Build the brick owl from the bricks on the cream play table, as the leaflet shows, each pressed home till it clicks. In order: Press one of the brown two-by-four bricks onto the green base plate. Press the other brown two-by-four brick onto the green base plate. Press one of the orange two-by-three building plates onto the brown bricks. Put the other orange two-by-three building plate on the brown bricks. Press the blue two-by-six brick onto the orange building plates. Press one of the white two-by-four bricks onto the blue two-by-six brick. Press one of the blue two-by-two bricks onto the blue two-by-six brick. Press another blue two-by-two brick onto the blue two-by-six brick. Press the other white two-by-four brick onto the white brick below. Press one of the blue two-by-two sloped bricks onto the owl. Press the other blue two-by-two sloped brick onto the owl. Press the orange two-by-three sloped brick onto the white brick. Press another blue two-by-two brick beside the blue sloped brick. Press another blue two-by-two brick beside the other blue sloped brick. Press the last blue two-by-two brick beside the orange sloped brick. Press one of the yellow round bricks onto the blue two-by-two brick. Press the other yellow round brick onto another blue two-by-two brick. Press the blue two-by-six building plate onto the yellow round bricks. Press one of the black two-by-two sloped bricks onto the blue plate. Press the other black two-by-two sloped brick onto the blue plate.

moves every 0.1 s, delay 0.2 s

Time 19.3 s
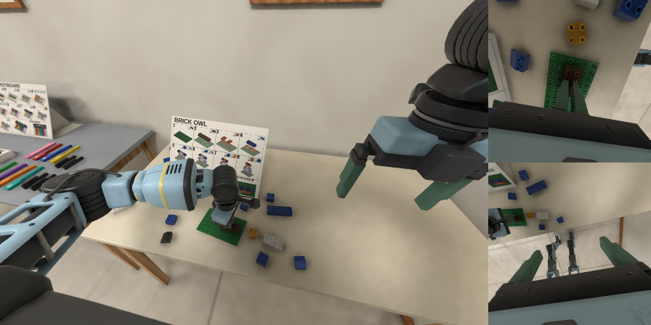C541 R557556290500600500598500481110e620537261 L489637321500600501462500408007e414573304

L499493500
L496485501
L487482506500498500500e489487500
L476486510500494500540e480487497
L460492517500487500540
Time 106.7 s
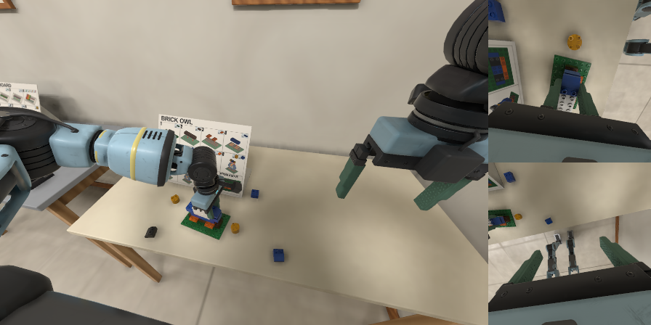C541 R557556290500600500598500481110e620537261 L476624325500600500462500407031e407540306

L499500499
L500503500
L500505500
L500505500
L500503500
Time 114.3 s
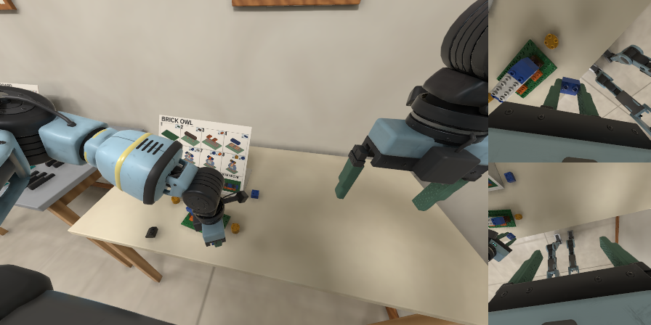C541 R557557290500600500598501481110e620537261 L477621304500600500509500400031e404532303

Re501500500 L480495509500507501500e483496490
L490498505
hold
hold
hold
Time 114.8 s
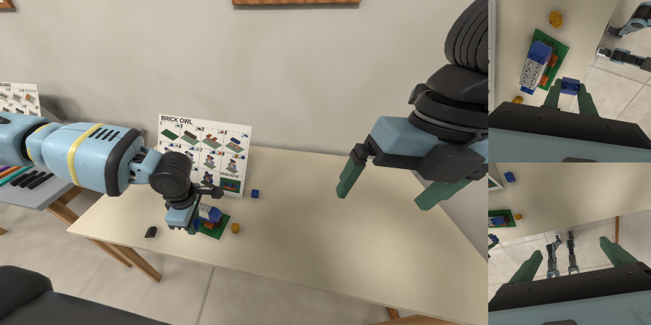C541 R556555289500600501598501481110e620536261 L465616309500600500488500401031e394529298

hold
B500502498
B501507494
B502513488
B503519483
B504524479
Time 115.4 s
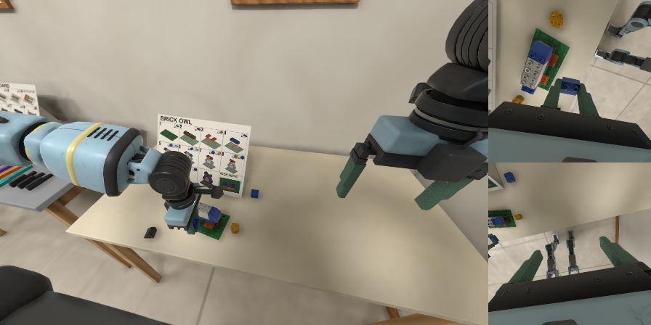C541 R556556290499600501598501481110e619536261 L464616309500600500489500401031e394530298

B504529476
B505532473
B506534470
B506535469
B506536469
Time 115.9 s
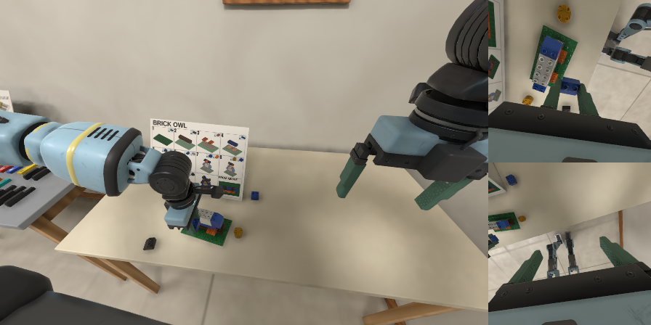C541 R556556290500600501598501481110e620536261 L465616309500600500489500401031e395530298

B505536469
B505533471
B505531473
B505527476
L501500501 B504523480
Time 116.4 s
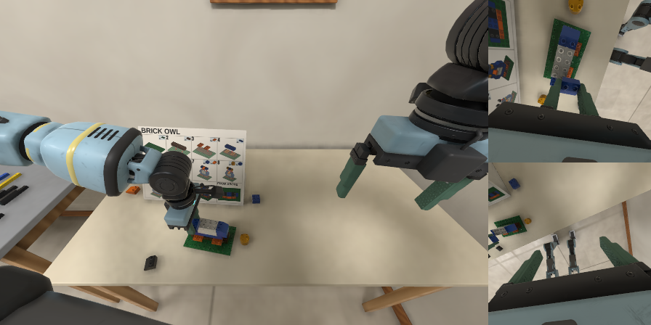C541 R557556289500600501598500481110e619536260 L465616309500600500489500401031e394530300

B502518484
B501512489
B501506494
hold
hold
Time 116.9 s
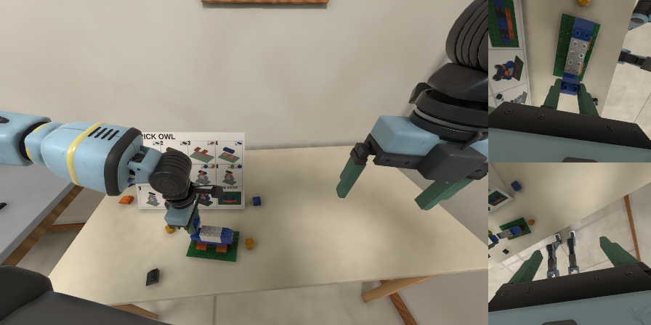C541 R557556289500600500598500481110e620536261 L465616309500600500489500401031e395530298

hold
hold
hold
hold
L500501500
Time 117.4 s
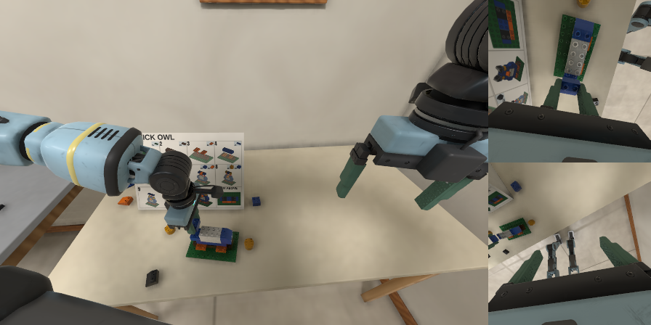C541 R556556289500600500598500481110e620536261 L465616309500600500489500401031e395530298

L499504499
L498509498500499500500
L499513499
L501514500
L502513500
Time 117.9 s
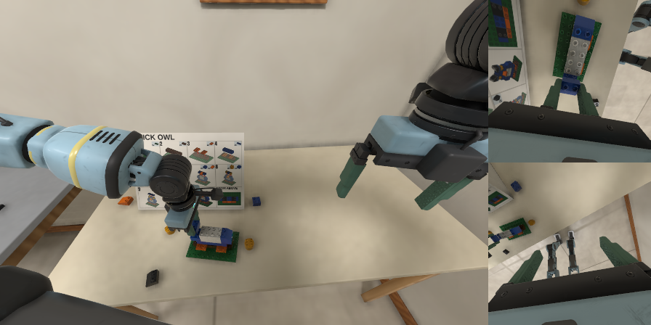C541 R556556289500600500598500481110e620536261 L464620309500600500489500401031e395531299

L502511500
L501507500
L500504500
L500505500
L500508500e500508501
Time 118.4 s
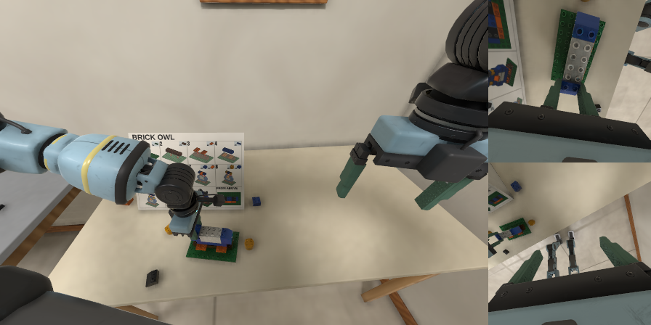C541 R556556289500600500598500481110e620536261 L465624309500600500489500401031e396534300

L500510500e499512501
L499511500e499512501
L499512500e499511501
L499511500
L500504500
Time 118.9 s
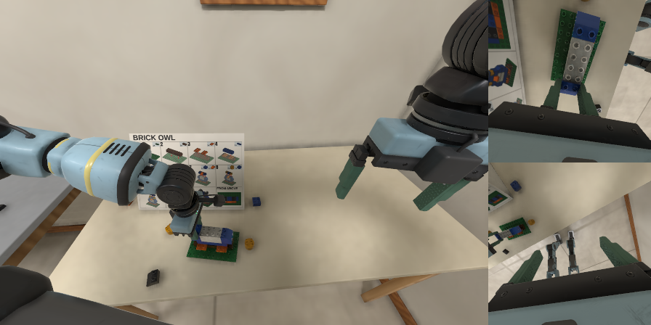C541 R556556290500600500598500481110e620537261 L465626309500600500489500401031e395537300

L500501500
hold
hold
hold
L500501500500500501519
hold
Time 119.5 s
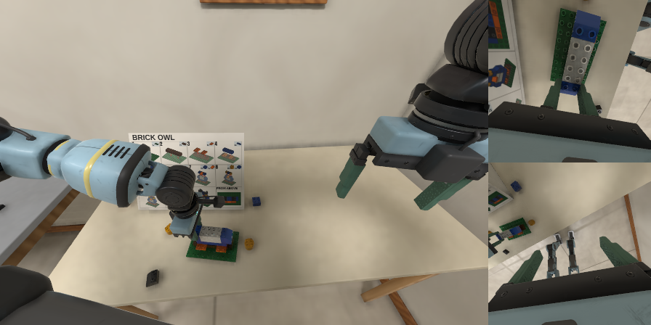C541 R557556290500600500598500481110e620536261 L465626309500600500489500401031e395538300

L500500500500500500500
hold
hold
hold
L500495500
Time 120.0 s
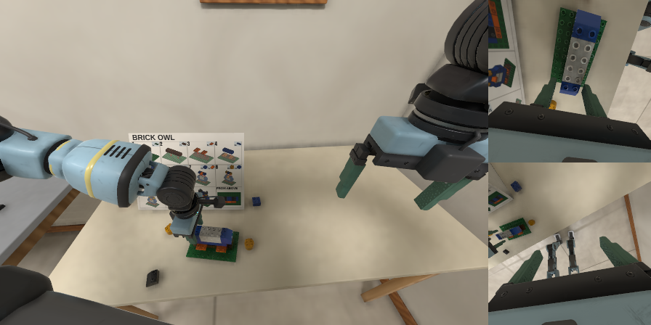C541 R557556290500600500598500481110e620536261 L465626309499600500489500401050e396538300

L500487500
L498474501
L494462502
L484458504
L469460509e468485473
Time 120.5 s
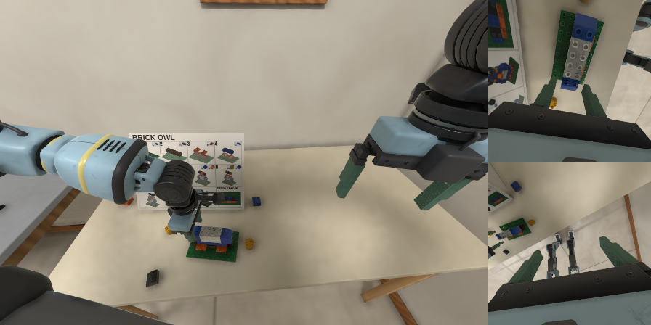C541 R557556290500600500598500481110e620536261 L464618309499600500489500401050e392533297

L457463513e464490467
L450466515e463498464
L447473517e466507465
L444484521e471512468
L442494524e477512472
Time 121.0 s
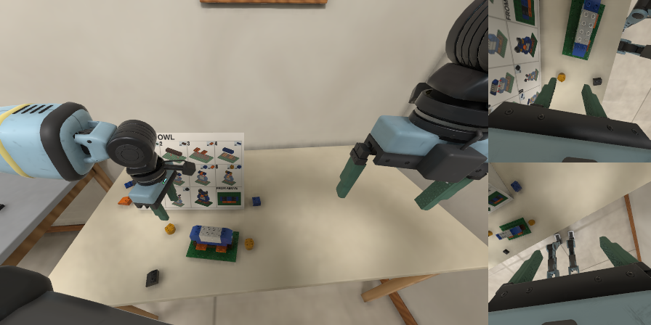C541 R557556290500600501598501481110e620536261 L445597315500600500489500401050e374530280

L442498527
L443500528
L444501529
L449508528
L455519527
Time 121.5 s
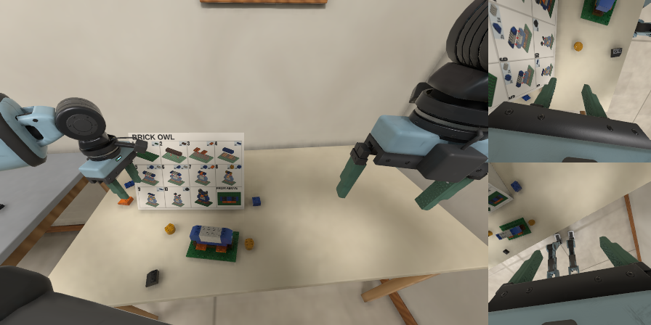C541 R556555289500600501598501481110e620536261 L412594330500600500489500401050e365536269

L462533525e502505504
L468546523e504506510
L472552521e507511513
L473555520
L475551518
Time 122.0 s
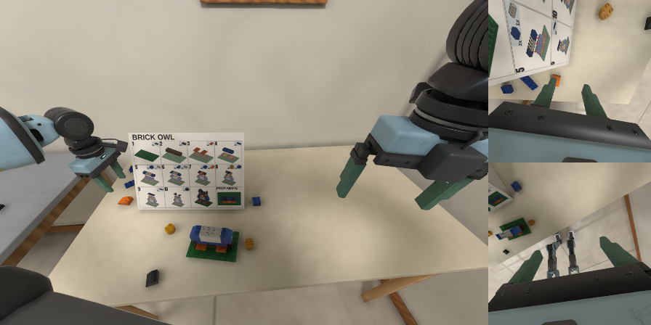C541 R556556289500600501598500481110e620536261 L394609342500600499489499401050e366541272

L479541516
L485532512
L491521508501500500500
L495512504
hold
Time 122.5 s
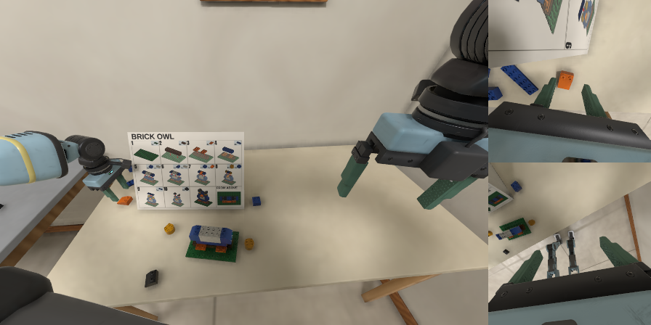C541 R556555289500600500598500481110e620535261 L382631349500600499489499401050e371546279

hold
hold
L500507501
L499514501500501500500
L500518501500502500500
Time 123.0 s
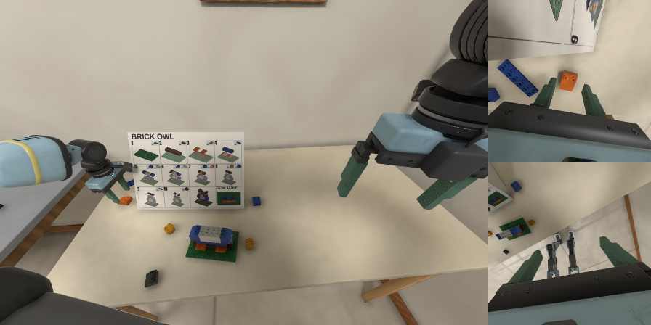C541 R556555289500600500598500481110e620536261 L382633350500600500489500401050e372547280

L500518501500502500500
L500514501
L500509500500500500471
hold
L500501500
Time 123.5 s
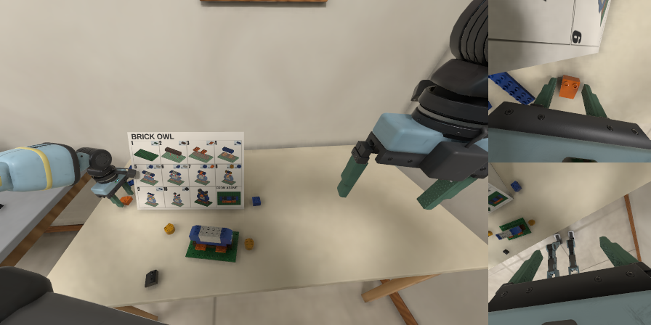C541 R556555289500600500598500481110e620536261 L382641350500600500487500401048e374550282

hold
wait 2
L500499500
L500491500
L501482499
L506475494500495500500e492487489
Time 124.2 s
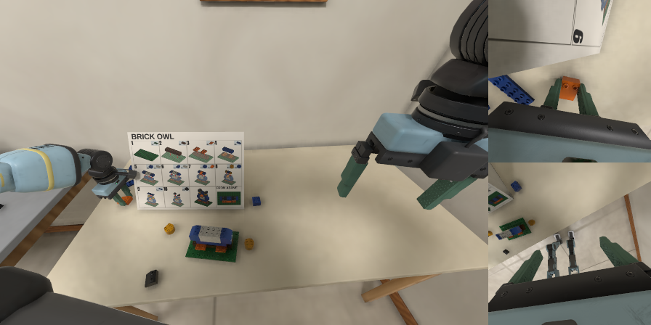C541 R556555289500600500598500481110e620536261 L382639350500600500487500401030e373550282

L513472487500489500500e489485485
L522476479500477500500e487487482
L528485473499466500500
L531487471499461499500
L532486472499460499500
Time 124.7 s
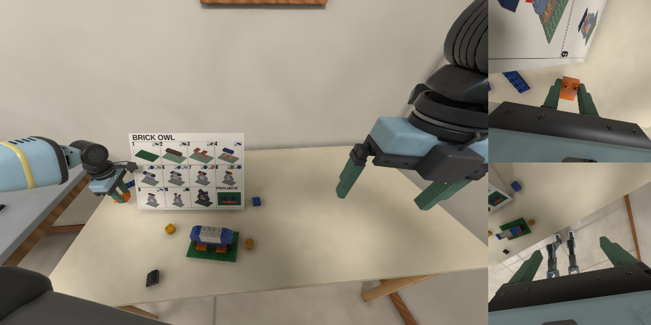C541 R557556290500600500598500481110e620536261 L390629342499600500519500402030e367545274

L534487472499459499500
L535487474499458499500
L535487476499458499500e498496497
L536487477499459499500e501493502
L539486477499462500500
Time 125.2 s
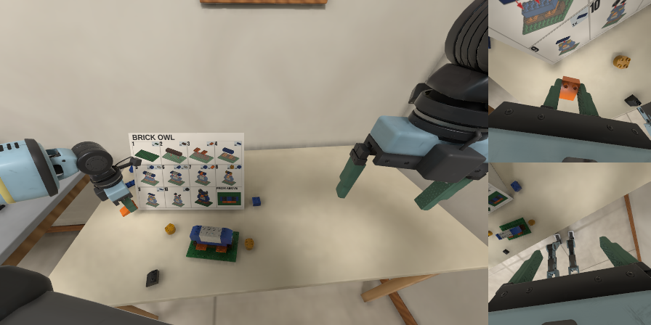C541 R556556290500600500598500481110e620536261 L410621327500600500586500448030e364544268

L544485477499467500500
L550484478500476499500
L555486478500487499500
L558489480e525486534
L561494484e535484540
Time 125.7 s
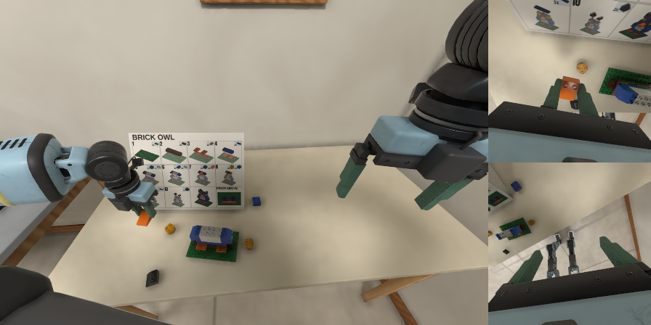C541 R556556290500600500598500481110e620536261 L436613315500600501599500489030e369540276

L561498487e542486542
L561500490e548490541
L558501494
L548506496
L536510498
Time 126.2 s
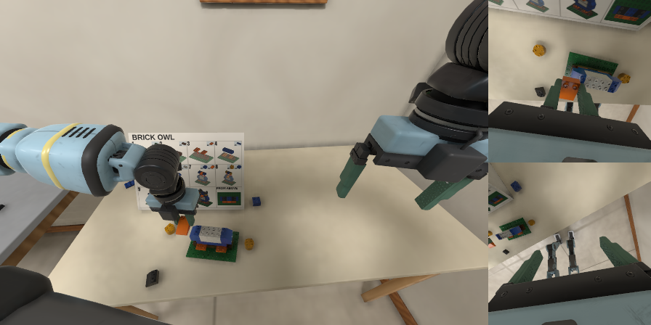C541 R556555289500600500598500481110e620536261 L465612309499600500599501489030e392533297

L522511499
L511508500
L504504500
hold
hold
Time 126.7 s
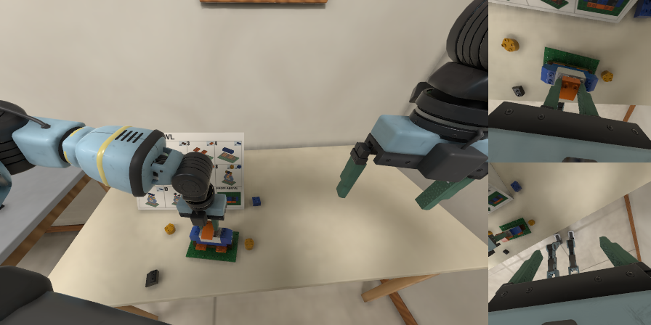C541 R556555289500600500598500481110e620536261 L476616308500600500599500490030e403536304

L499504500
L499507500500500501500
L500506500
L500504500
L500505500
L500507500e502500501
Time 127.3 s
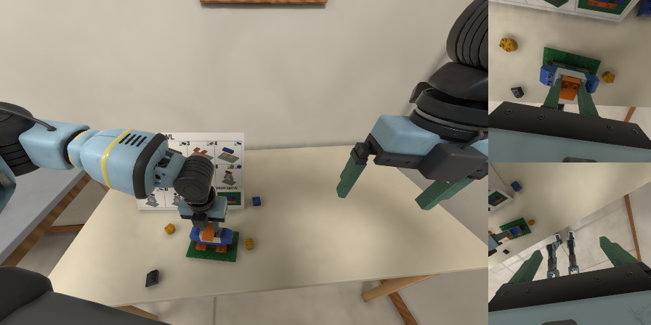C541 R556555289500600500598500481110e620536261 L476619308499600500599501489030e404537304

L500509500
L500509500
hold
L500507500
L500504500
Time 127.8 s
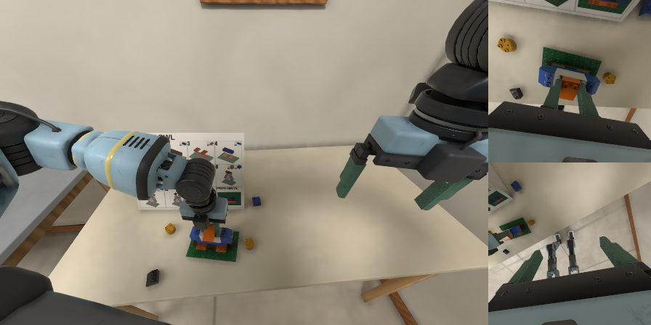C541 R556556290500600501598500481110e620536261 L476620308499600501599501489030e405537305

L500502500
L500501500
hold
hold
L500501500500500499520
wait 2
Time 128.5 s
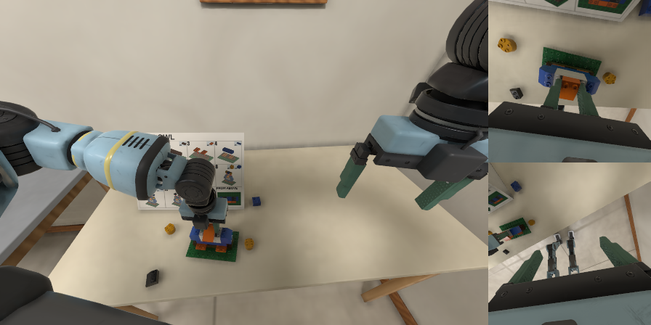C541 R556556289500600500598500481110e620536261 L476620308499600501599501489030e404537304

hold
hold
hold
L500495500
L500487500
L501477501500503500500
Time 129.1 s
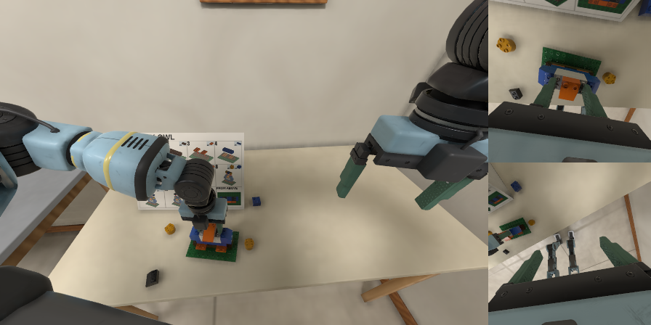C541 R556556289500600500598500481110e620536261 L476620308500600501599500489050e404537304

L503470501500508500500
L509474505500517501500
L517487510500529501500e517492506
L524497515499538500500e525498509
L527501517499542500500e526503510
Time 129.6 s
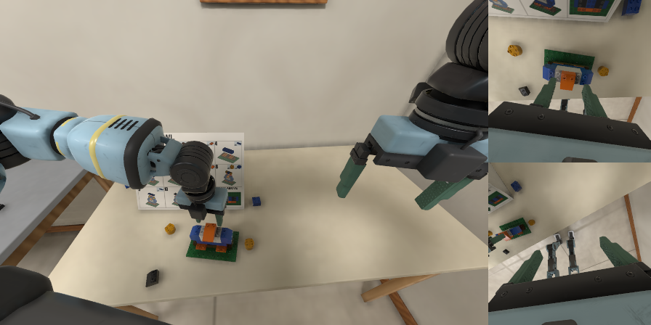C541 R556556289500600501598500481110e620536261 L479608310499600501596501471050e406531304

L527504518500544500500e527507510
L526506519501545500500e527508509
L522509519501542500500e522509507
L520511519500538500500e521510506
L521517521500529500500
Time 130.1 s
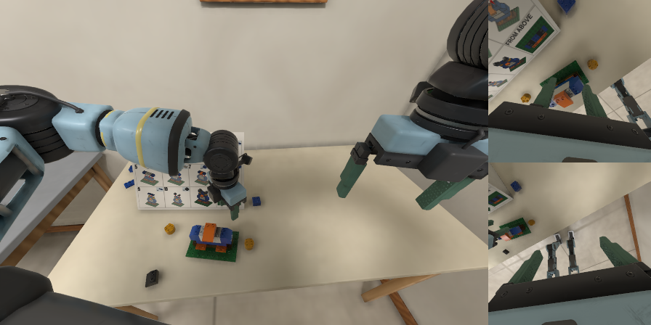C541 R556555289500600500598500481110e620536261 L493609319499600500547500411050e420534309

L526525529500516500500
L528531537501506500500
L528534541501502499500
L524531539e539525500
L519527534e536520497
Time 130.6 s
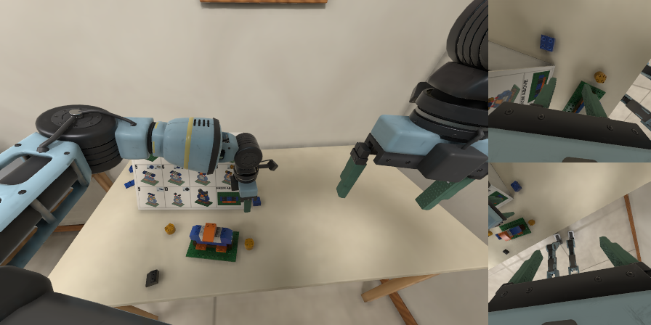C541 R556555289500600500598500481110e620536261 L506622334499600499512500401050e438546312

L513520527e530518497
L508513518
L504506510
L502502504
hold
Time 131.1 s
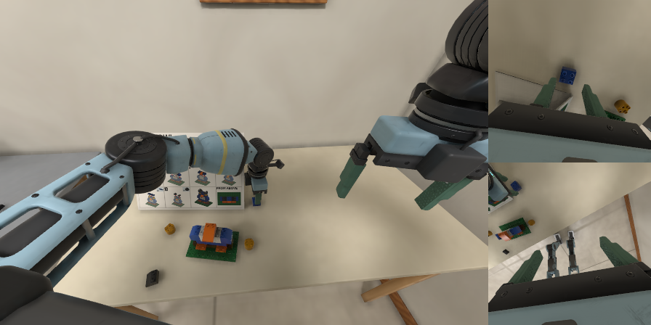C541 R556556289500600500598500481110e620536261 L514633348500600500512500401050e451555310

hold
hold
L499507500500501500500
L499514500500502500500
L499519500
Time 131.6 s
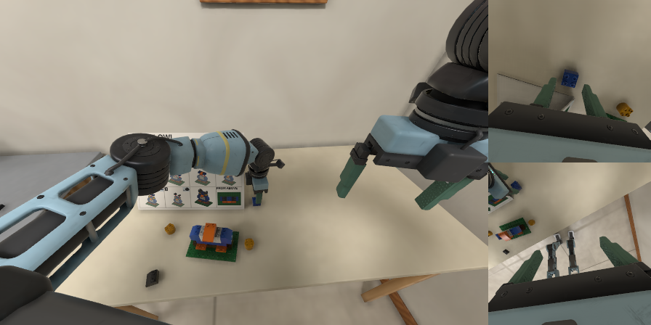C541 R556556289500600500598500481110e620536261 L515634349500600500512500401050e452555310

L500519500500501501500
L500515500500501500500
L500509500500501500471
hold
hold
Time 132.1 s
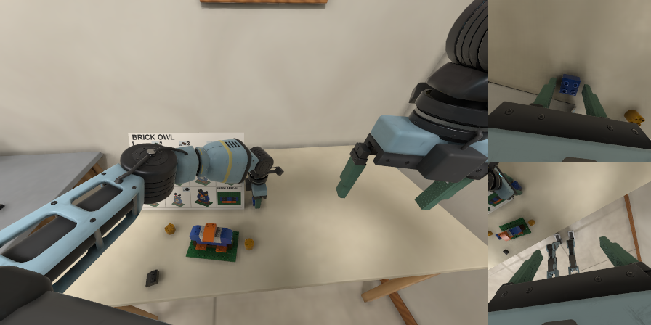C541 R556556289500600500598500481110e620536261 L514642349500600500509500400050e453561309

L500500500
hold
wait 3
L500499500
L500490500
L500480498
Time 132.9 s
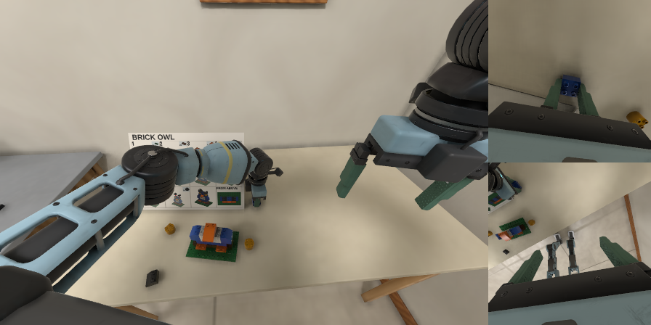C541 R556556289500600500598500481110e620536261 L514643349500600500509500400030e454561309

L497470490500501500500e485476505
L494464480500502500500e477470506
L489463468500504500500e468469505
L485465457499506500500e464471503
L479464453499506500500e461470500
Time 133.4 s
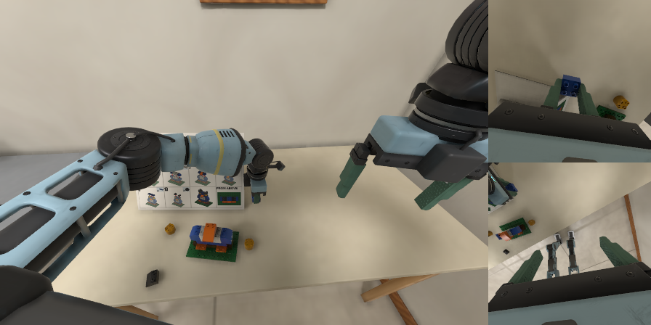C541 R556556290500600500598501481110e620536261 L512628341500600501506501400030e444549311

L473463452499507500500e461472497
L467466453499507500500e457473493
L463472455499507501500
L463487461499506501500
L466502468499504501500
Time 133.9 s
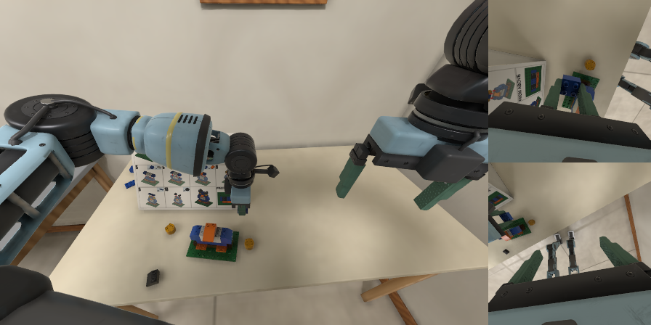C541 R557557290500600500598500481110e620536261 L494609315500600501492501400030e422535309

L475510479499502500500
L485511489499501500500
L494508495
hold
L500501500
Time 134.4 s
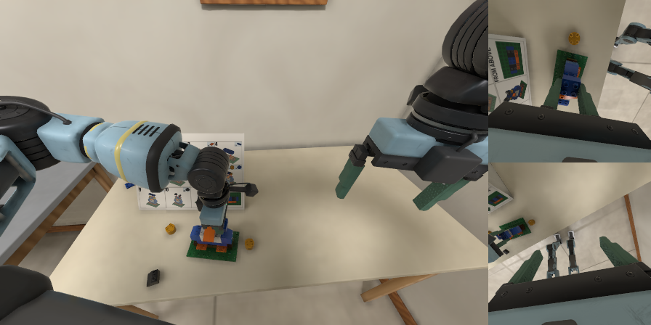C541 R557556290500600500598500481110e620537261 L485613307500600500489500401030e410536307

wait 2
L499502501
L498504501500500501500
L498508501
L499513501
L499514501e501504501
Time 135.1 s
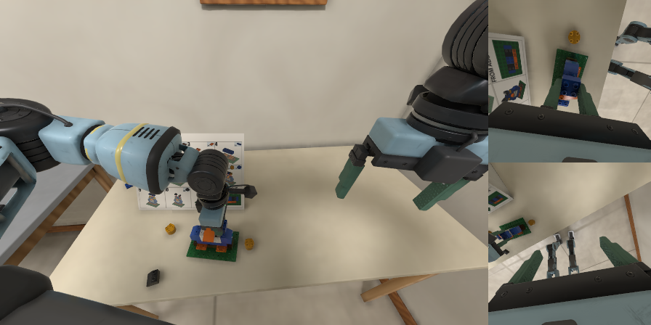C541 R557556290500600500598500481110e620536261 L484615307499600500489500401030e410537307

L498511500
L499507500
L500505500
L500505500
L500507500
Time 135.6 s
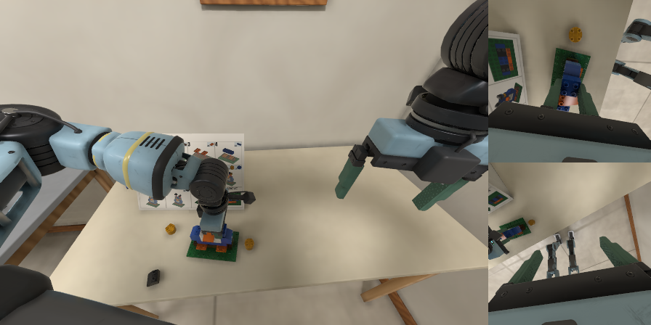C541 R557557290500600500598500481110e620537261 L484620307499600500489500401030e411540307

L499508500
L499509500
hold
hold
L499505500
